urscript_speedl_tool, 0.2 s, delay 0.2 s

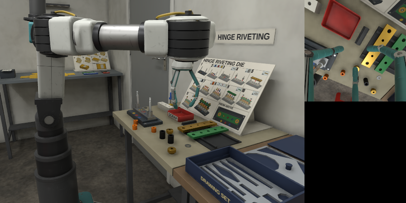R 120 258 891, 0 100 1, 43 1 -90, 67, tips 0 -40 199, 35 20 199, -35 20 199. Base. Camera 356, 0 27 96, 100 0 0

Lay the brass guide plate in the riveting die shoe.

speedl(in_tool([0.049, 0.100, 0.112, -0.02, -0.01, -0.05]), a=5)
rq_move(156)
set_thumb([0.000, 0.000, 0.000])
set_index([0.000, 0.000, 0.000])
set_middle([0.000, 0.000, 0.000])
set_base([0.000, 0.000, 0.00])
